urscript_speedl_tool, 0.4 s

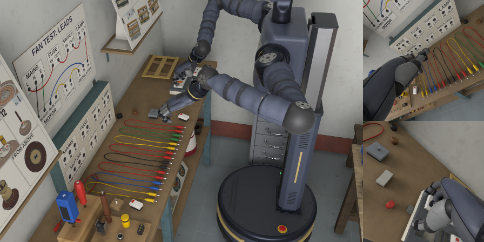R -24 1068 1617, 6 100 -1, -96 6 26, 38, tips 15 10 125, 15 83 125, 6 44 74, -10 40 66, -22 39 60. L -38 878 1100, 0 100 0, 98 0 -19, 0, tips 64 -96 80, 23 -80 105, 5 -84 111, -13 -78 106, -31 -69 91. Base. Camera 1947, -2 63 78, 100 3 0

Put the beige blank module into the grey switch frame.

speedl(in_tool([0.212, 0.080, 0.022, -0.12, 0.00, 0.00]), a=5) # right
rq_move(155) # right
set_thumb([0.000, 0.000, 0.000]) # right
set_index([0.000, 0.000, 0.000]) # right
set_middle([0.000, 0.000, 0.000]) # right
set_ring([0.000, 0.000, 0.000]) # right
set_little([0.000, 0.000, 0.000]) # right
speedl(in_tool([0.000, 0.000, 0.000, 0.00, 0.00, 0.00]), a=5) # left
rq_move(255) # left
set_thumb([0.000, 0.000, 0.000]) # left
set_index([0.000, 0.000, 0.000]) # left
set_middle([0.000, 0.000, 0.000]) # left
set_ring([0.000, 0.000, 0.000]) # left
set_little([0.000, 0.000, 0.000]) # left
set_base([0.000, 0.000, 0.000])
